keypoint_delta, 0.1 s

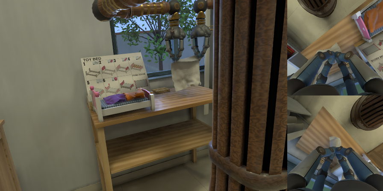R 355 102 1258, 0 100 0, -94 0 -35, 4, tips 0 -9 179, 8 2 179, 1 14 180, -10 -1 179. L 185 103 1195, 0 100 0, -86 0 -51, 0, tips 0 8 179, 10 -2 179, 1 -12 180, -12 2 180. Base. Camera 1144, -2 26 97, 100 8 0

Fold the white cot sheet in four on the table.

R504506492496500498505500502t500521486i471499478m498469479r530501478 L504506491503500503495500499t500480486i469502478m499531479r531498479 B500500500
